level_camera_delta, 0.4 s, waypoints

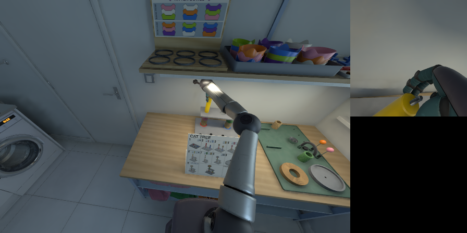R 275 535 769, 9 99 10, 68 -13 72, 44, tips 15 17 124, 23 77 125, 6 76 125, -10 40 65, -21 39 59. Base. Camera 861, 0 69 73, 100 0 0

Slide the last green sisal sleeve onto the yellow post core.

R514500487500500500501t500500500i500500500m500501500r500500501l501500499 B500500499
